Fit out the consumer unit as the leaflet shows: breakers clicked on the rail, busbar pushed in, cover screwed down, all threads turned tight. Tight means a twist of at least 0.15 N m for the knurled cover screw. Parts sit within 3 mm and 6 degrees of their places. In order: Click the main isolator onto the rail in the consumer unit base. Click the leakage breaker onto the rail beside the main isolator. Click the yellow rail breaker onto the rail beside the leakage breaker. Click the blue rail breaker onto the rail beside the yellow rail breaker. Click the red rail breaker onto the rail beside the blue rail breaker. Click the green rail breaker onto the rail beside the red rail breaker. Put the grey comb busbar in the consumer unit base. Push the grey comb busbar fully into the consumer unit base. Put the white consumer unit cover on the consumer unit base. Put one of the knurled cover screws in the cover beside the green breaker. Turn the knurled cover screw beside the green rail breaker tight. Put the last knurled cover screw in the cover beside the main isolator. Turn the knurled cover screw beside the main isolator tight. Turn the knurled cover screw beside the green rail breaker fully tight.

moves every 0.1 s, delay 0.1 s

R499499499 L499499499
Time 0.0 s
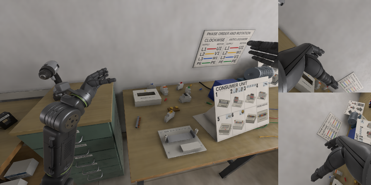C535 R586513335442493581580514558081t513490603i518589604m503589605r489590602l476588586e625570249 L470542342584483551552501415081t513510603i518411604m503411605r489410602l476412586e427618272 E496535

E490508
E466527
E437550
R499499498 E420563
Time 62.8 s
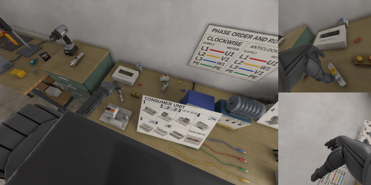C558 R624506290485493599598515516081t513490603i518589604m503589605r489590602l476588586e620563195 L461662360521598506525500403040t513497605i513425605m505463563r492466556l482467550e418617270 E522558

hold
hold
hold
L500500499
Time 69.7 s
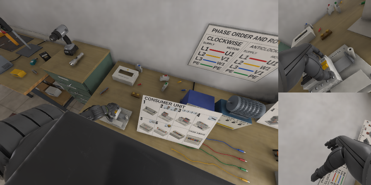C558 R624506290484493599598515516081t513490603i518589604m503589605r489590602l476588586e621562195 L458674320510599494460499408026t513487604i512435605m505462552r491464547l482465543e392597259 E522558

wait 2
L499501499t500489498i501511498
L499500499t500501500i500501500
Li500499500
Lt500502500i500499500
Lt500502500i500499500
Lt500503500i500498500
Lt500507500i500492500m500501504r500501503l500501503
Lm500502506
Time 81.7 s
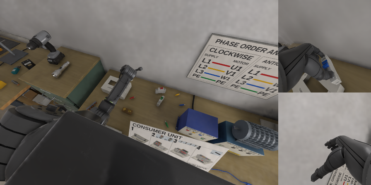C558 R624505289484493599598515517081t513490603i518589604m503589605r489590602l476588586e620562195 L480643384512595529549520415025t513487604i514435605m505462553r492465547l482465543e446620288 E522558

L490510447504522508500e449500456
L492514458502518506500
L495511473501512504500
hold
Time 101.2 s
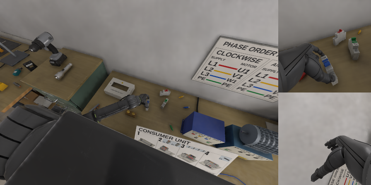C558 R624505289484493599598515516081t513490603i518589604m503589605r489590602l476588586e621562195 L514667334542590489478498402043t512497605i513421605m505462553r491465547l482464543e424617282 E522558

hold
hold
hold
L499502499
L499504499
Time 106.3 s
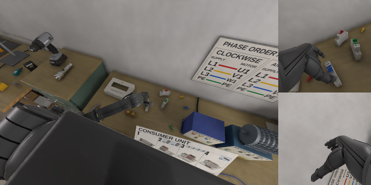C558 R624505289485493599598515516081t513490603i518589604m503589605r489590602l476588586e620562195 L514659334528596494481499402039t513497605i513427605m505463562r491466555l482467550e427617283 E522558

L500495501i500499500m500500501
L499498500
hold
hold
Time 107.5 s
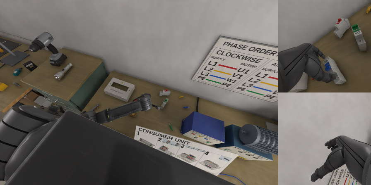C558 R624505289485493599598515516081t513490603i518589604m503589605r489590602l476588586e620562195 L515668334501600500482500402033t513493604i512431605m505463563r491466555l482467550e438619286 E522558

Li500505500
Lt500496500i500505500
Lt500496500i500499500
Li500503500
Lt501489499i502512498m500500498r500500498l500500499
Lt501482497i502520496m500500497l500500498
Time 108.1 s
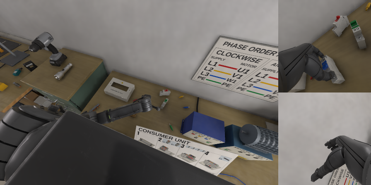C558 R624505289484493599598515516081t513490603i518589604m503589605r489590602l476588586e620562195 L515669334500600500482500402027t513489604i513436605m505463562r491466554l482467549e438620286 E522558

Lt502479496i503521495r500500497l501500498
Lt501478496i502522495m500500497l501500498
Lm500500497r500500498l501499498
Lr500500498
L498498500t502478496m500500497r500500498l500500498
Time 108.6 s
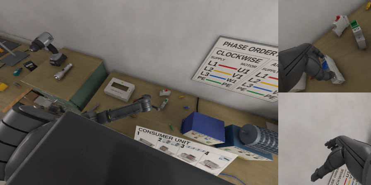C558 R624505289484493599598515516081t513490603i518589604m503589605r489590602l476588586e620562195 L515669334500600500482500402026t512488605i512437605m505463558r492466552l483467547e438620286 E522558

L497488500
L492477499502501499500m500500498r500500498l500500498
L477467499507503497500m500500498r500499498
L461462498512506495500
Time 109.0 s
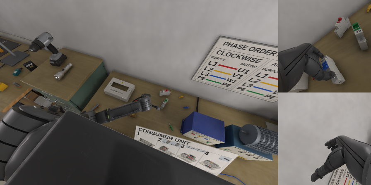C558 R624505289484493599598515516081t513490603i518589604m503589605r489590602l476588586e620562195 L513665334501600501482501402026t513489605i512437605m505463555r492466550l482466545e437619286 E522558

L447460497516508494500
L441459497517509494500m500499498r500499499l500499499e424467492
L439459497515509496500e424458495
L439459498512509498500e428449499
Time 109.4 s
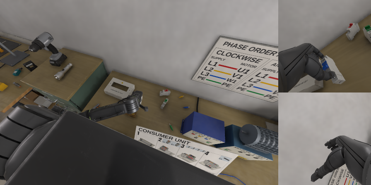C558 R624505289484493598598514517081t513490603i518589604m503589605r489590602l476588586e621562195 L498653335508598517475518405026t513489605i512437605m506462553r492465548l482466544e419614284 E522558

L440460498509508501500e433441503
L443461498506508503500t501477495r500499499
L451466498504507504500
L462473499503506504500
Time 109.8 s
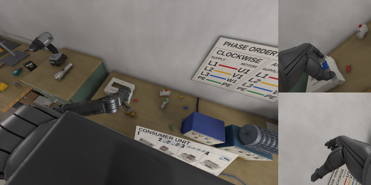C558 R624505289484493599598514517081t513490603i518589604m503589605r489590602l476588586e621562195 L480640335509596525467527410027t513489605i512437605m506462552r492464547l482465543e397596284 E522558

L476482499
hold
hold
hold
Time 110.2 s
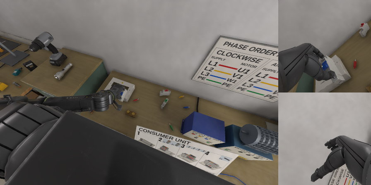C558 R624505289484493599598514516081t513490603i518589604m503589605r489590602l476588586e621562195 L473635335508596527462528412026t513488604i512437605m506462552r492464547l482465543e388582286 E522558

hold
Lt500478495i504522494
B499500500
B493499500
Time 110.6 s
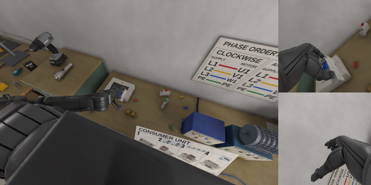C558 R624505289484493599598515516081t513490603i518589604m503589605r489590602l476588586e621562195 L472634335507596527462528412026t512488604i513437605m506462552r492464547l482465543e388581286 E522558

B482498500
B469496500
Lt503478496 B458494500
B448493501
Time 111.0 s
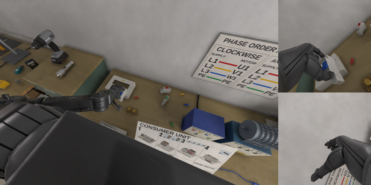C558 R624505288484493599598515516081t513490603i518589604m503589605r489590602l476588586e621562195 L472635333507596527462527412026t511488604i514437605m506462552r492464547l482465543e387581286 E522558

B441493501
B437492501
L499500501 B437492500
B439492500
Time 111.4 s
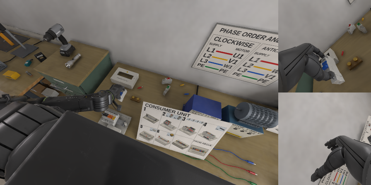C558 R624505289484493599598514517081t513490603i518589604m503589605r489590602l476588586e622562198 L472634334507596527462528412026t511489604i514437605m506462552r492464547l482465543e388581290 E522558

Lt504478495i501521494 B444493501
B451493501
B461495500
B473497500
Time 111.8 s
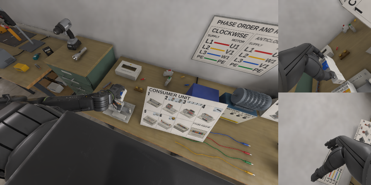C557 R624505289484492599598514516081t513490603i518589604m503589605r489590602l476588586e622562198 L472634335508596527462528412027t514489604i512437605m506462552r492464547l482465543e388581290 E522558

B486498500
hold
hold
Lt500478496
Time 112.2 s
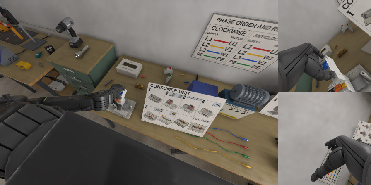C558 R624505290485493599598514516081t513490603i518589604m503589605r489590602l476588586e621562196 L472634335507596527462528412026t514489604i512437605m506462552r492464547l482465543e388582287 E522558

hold
hold
hold
hold
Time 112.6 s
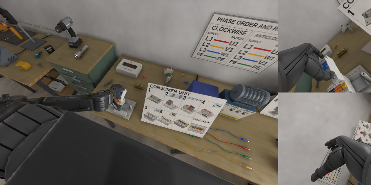C558 R624505289484493599598514516081t513490603i518589604m503589605r489590602l476588586e621562195 L472634335507596527462528412027t513489604i512437605m506462552r492464547l482465543e387581286 E522558

hold
L500508501493500502500
L500517501486500504500
L500529501480500506500
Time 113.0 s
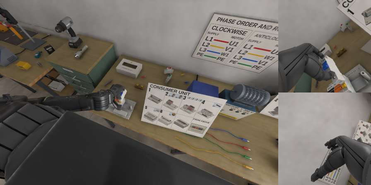C558 R624505289484493599598515516081t513490603i518589604m503589605r489590602l476588586e621562195 L472636335506597524462524411027t513489604i512437605m506462552r492464547l482465543e388581286 E522558

L500536500478500506500
L501540500482500505500
L500541499
L500539499
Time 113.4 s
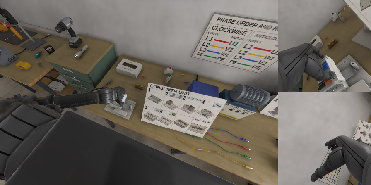C558 R624505289485493599598515516081t513490603i518589604m503589605r489590602l476588586e621562195 L472647335500600503461503408027t513489604i512437605m506462552r492464547l482465543e392586289 E522558

L499535498t500477496
L499524498
hold
L500505499
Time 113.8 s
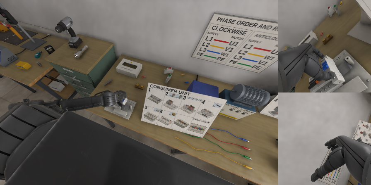C558 R624505289484493599598515516081t513490603i518589604m503589605r489590602l476588586e621562195 L472658334499600500461500408027t512489604i512437605m506462552r492464547l482465543e395592287 E522558

hold
hold
hold
L497504500501500500500
L495510501502500499500
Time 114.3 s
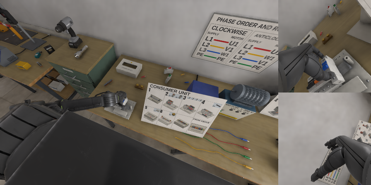C558 R624505289484493599598515516081t513490603i518589604m503589605r489590602l476588586e621562195 L472659334499600500461500408027t512489605i512437605m506462552r492464547l482465543e395593287 E522558

L495515501
L496516500
L497513500
L499509500
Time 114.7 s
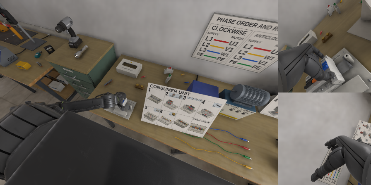C558 R624505289484493599598515516081t513490603i518589604m503589605r489590602l476588586e621562195 L471662335500600502461502408027t512489605i512437605m506462552r492464547l482465543e395594286 E522558

L499505499
L499503498
L499503498
L499503499
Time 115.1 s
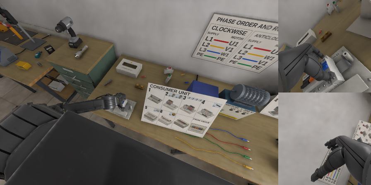C558 R624505289484493599598515516081t513490603i518589604m503589605r489590602l476588586e621562195 L471665335500600502461502408027t512489605i512437605m506462552r492464547l482465543e396595285 E522558

L499503500
L499503500
L500503499
L500504499
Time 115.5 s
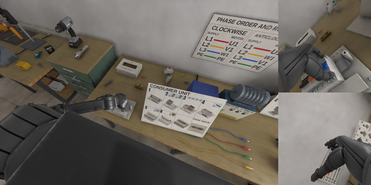C558 R624505289484493599598515516081t513490603i518589604m503589605r489590602l476588586e621562195 L471666335500600502461502408027t512489605i512437605m506462552r492464547l482465543e396595285 E522558

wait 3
L499501499t502483498i503516497
L499500499t501494499i501506499
L500499499t500501500i500499500
Lt500501500
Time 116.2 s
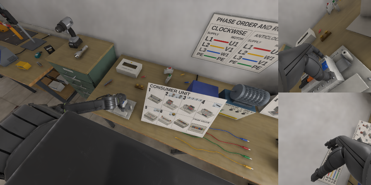C558 R624505289484493599598515516081t513490603i518589604m503589605r489590602l476588586e621562195 L471666335500600502461502408027t512489604i512436605m506462552r492464547l482465543e396596285 E522558

Lt500502500i500499500
Lt500502500i500498500
Lt500505500i500494500m500500502r500501501l500500501
L499500499t501505500i501493500m500501505r500501504l500501503
Lt501502500r500501503
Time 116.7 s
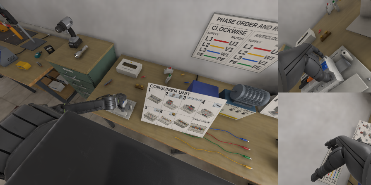C558 R624505289484493599598515516081t513490603i518589604m503589605r489590602l476588586e621562195 L471666335500600502461502408034t511493604i512431605m505462553r492465548l482465544e396596285 E522558

L499496499m500500505r500501506l501501504
L499484499m500500505r500501504l501501503
L499469499503500500500t501495500i500505500m500501505r500501504l500501504e490483507
L499453498510500498500t501494500i500506500
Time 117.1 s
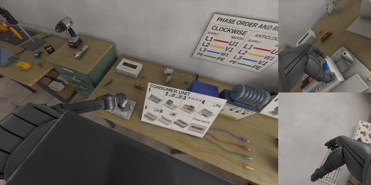C558 R624505289484493599598515516081t513490603i518589604m503589605r489590602l476588586e621562195 L471664335500600502461502408037t512494604i513427605m506463560r492466554l482467548e396595285 E522558

L499445497517500496500
L498448496521500495500t500496500i500505500
L499458496520500495500t500496500
L499473497514501496500t499500500i500501500
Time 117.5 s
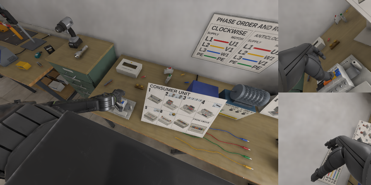C558 R624505289484493599598514516081t513490603i518589604m503589605r489590602l476588586e621562195 L471648335504598519461519410027t513488604i513434605m505464562r492467555l482467550e391588284 E522558

R499499499 Lt500494500i501506500m500500499l501500499
Lt500498500i500501500m500499500l501500500
Lt500492499i500507499m500500499l500500499
L499499500t500501500i500498500m500500501l500500501
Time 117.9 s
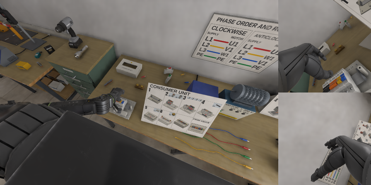C558 R624505289484493599598515516081t513490603i518589604m503589605r489590602l476588586e621562195 L471643335507596527461528412021t513484604i513438605m505463562r492467555l482467550e389586283 E522558

Li500497500
B501500500
B507502500
Ll500500499 B518504500
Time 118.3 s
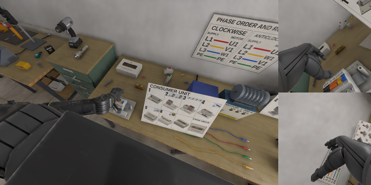C558 R624505289484493599598514516081t513490603i518589604m503589605r489590602l476588586e621562195 L471643335507596528461528412023t513485604i513436605m505464563r492467555l482468551e389586283 E522558

B530506500
B540508500
B547509500
B553511500
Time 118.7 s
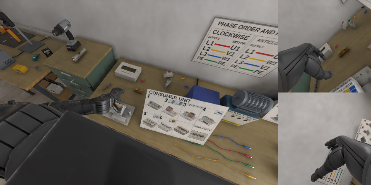C558 R624505290485493599598514516081t513490603i518589604m503589605r489590602l476588586e620562193 L471643335507596528461528412023t513485604i513436605m505464563r492467555l482467550e388586281 E522558

B557512500
B558512500
B556511500
B552510500
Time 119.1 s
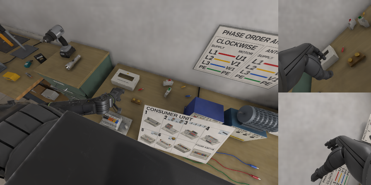C558 R624505289484493599598515516081t513490603i518589604m503589605r489590602l476588586e621562194 L471643335507596527461528412023t513485604i513436605m505464563r492467555l482468550e389586282 E522558

B546509500
B538508500
B528506500
B517503500
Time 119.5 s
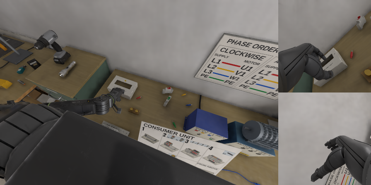C558 R624505289484493599598515516081t513490603i518589604m503589605r489590602l476588586e620562192 L470643334507596527461528412023t513485604i513436605m505464563r492467555l482468550e388586279 E522558

hold
hold
hold
hold
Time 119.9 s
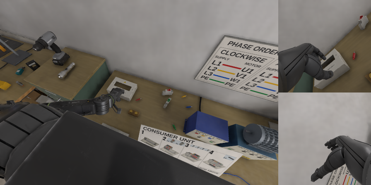C558 R624505289484492598598514517081t513490603i518589604m503589605r489590602l476588586e621563195 L471643334507596528461528412023t513485604i513436605m505464563r492467555l482468550e388585282 E522558

hold
hold
hold
hold
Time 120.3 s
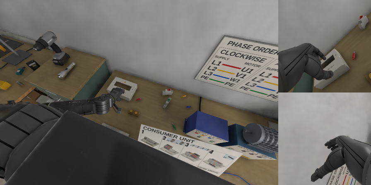C558 R624505289484493599598515516081t513490603i518589604m503589605r489590602l476588586e621562194 L471643335507596527461528412023t513485604i513436605m505464563r492467555l482468550e389586282 E522558

hold
hold
hold
L511501504501498498500
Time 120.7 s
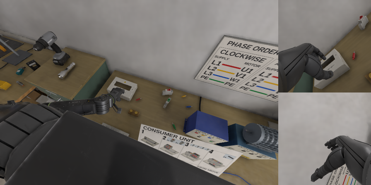C558 R624505289484493599598515516081t513490603i518589604m503589605r489590602l476588586e621562195 L471643335507596528461528412023t513485604i513436605m505464563r492467555l482468550e389586283 E522558

L525503508502497495500
L542505513503494492500
L556506517503493490500
L565507519503492489500
